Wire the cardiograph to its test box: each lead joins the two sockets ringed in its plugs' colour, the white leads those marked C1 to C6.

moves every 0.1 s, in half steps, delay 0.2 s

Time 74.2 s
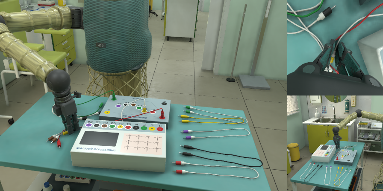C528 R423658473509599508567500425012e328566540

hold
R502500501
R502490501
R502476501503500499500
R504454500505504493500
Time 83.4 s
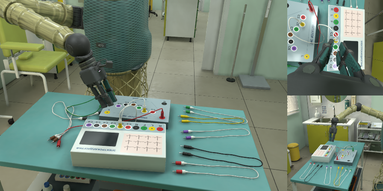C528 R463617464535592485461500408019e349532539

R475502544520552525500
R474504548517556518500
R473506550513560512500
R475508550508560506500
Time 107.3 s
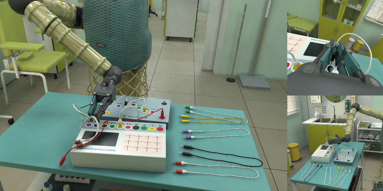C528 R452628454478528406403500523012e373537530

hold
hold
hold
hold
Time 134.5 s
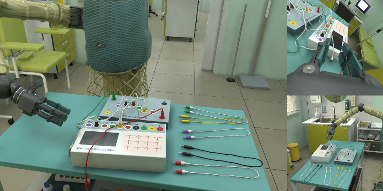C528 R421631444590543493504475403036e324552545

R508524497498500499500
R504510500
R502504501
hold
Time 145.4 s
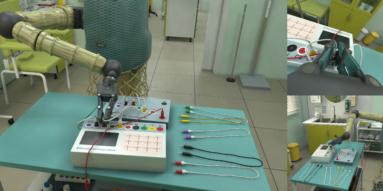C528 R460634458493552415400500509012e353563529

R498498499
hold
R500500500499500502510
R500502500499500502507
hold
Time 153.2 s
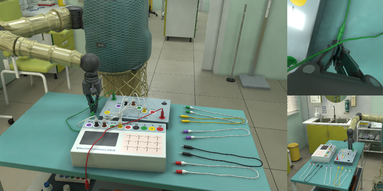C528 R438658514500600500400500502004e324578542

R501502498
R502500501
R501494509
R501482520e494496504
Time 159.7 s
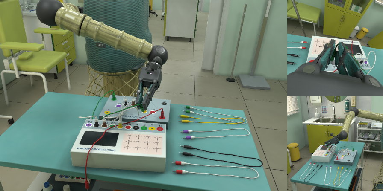C528 R498617454472549417405500533012e404549526

R503544493
R500530496
hold
R499504502
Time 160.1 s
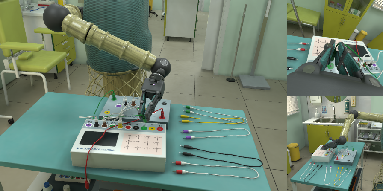C528 R499626451471545416405500533012e408554525

hold
R500500500
R498500499
R494506504
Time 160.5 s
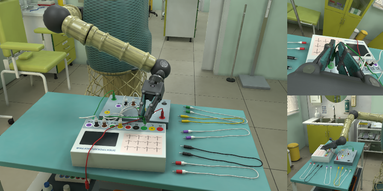C528 R499626451471545416405500532012e408555525

R493514508
R494516504
R497516501
R500512500
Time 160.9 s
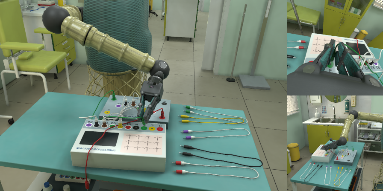C528 R498629452471545416405500532012e407556525

R498510499
R499508497
R499506497
R498506499
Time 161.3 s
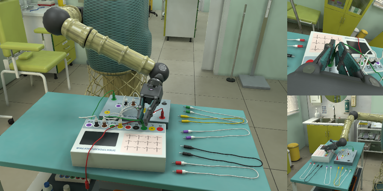C528 R498631452471545416405500533012e407557524

R498506499
R498508499
hold
R499510502
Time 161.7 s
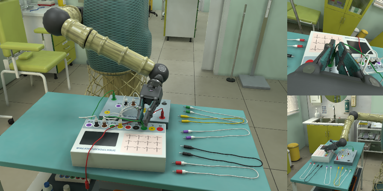C528 R498631452471545416405500533012e407558524

R500508504
R503508508504500500500
R504506512507500499500
R505504515510500497500
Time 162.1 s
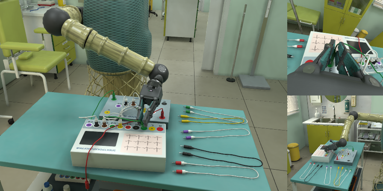C528 R498631452471545416406500533012e407558524

R506504518510498497500
R506506518510498497500
R506508518512500498500
R505508515
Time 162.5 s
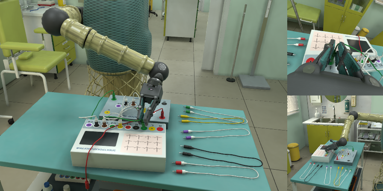C528 R498631454472549417405501532012e406558524

R504508510507500499500
R503508510
hold
R503504508
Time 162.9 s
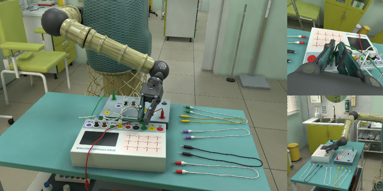C528 R499632455472551419406501533012e405558524

hold
hold
R504504510
R505506513
R504508512
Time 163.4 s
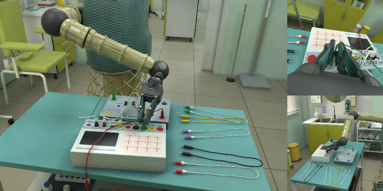C528 R499632455472551419406501533012e405558524

R503510510
R502514505
R501518503
R500520500
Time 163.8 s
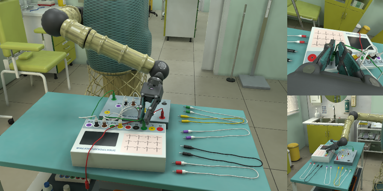C528 R499632456472551419406501533012e405559524

R500522500
R499522497
R499518497
hold
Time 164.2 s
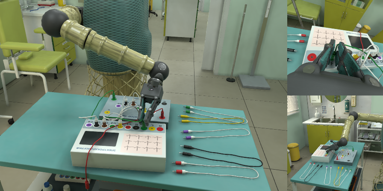C528 R499634455472552419406501533012e406560524

hold
R500510500
R500504500
R500500500
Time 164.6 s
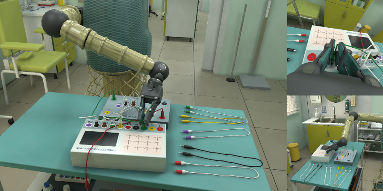C528 R499634455472552419406501533012e405560524

R500498500
hold
R500500500502500501510
R499502502500500500507
hold
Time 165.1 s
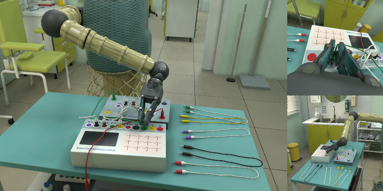C528 R499634455472553420406500533012e405559524

hold
R500498500
R503494508
R506488518
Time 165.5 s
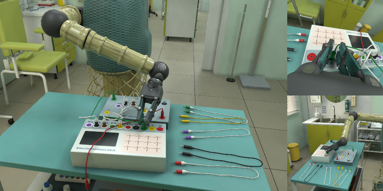C528 R499634455472553420406501533019e405559524

R511480531
R513470538
R512458533
R508446523
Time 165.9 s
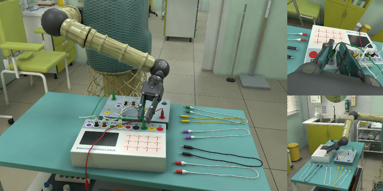C528 R501630460473553420405501533019e406557524

R502446512
R500450504
R501462498
R501476498
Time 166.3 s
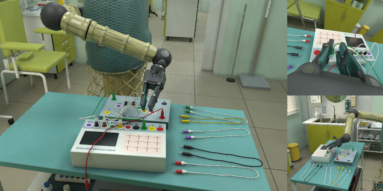C528 R502619464473553420405501533019e405550526

R500488500
R500496500499500502500
hold
R500500500
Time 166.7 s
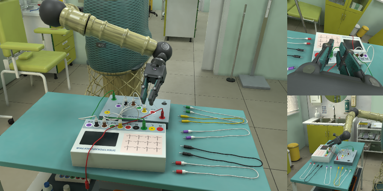C528 R502615464473553420405500533019e404548526

B500500501
B500500508
B500500521
R504500502 B500500535
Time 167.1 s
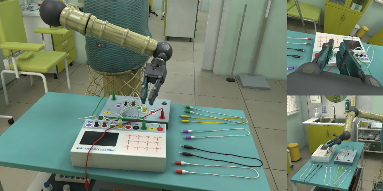C528 R502615464472553420405500532019e406548526

B500500549
R504500502 B500500559
B500500567
R504500502 B500500572
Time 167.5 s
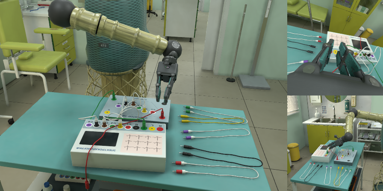C528 R525615472482553417402500521019e424548521

B500500573
R501500503500498500500 B500500570
B500500564
R498498499 B500500556
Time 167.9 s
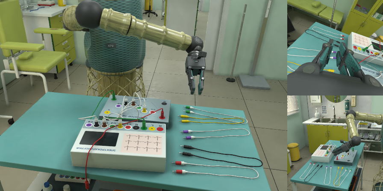C528 R563615492500553415400500499019e454548518

B500500547
R499500497 B500500532
R496500498 B500500517
R494498498
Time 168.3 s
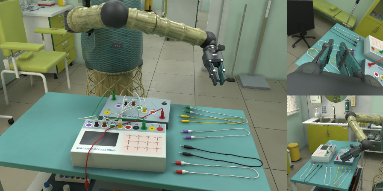C528 R587615512514553416401500483019e473548520

R495498496
R499500497500502500500
hold
hold
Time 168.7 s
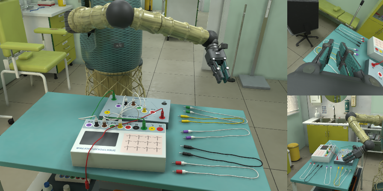C528 R589615514516553416402500481019e474548520

hold
R494504498504494502525
R490510494510488502500
R481516488516480504500
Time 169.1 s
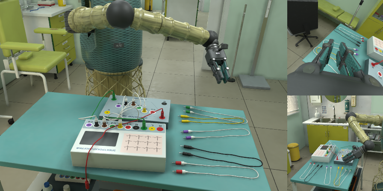C528 R589615514515553417402500482019e473548519

R475520483519472506500
R468526478525462508500
R462532478530456512500
R456536475532454517500
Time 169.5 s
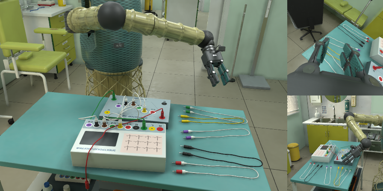C528 R585619511527563427406499465044e458550510

R457536474531452519500
R457538474530450523500
R455536473527450524500
R455536473525450528500
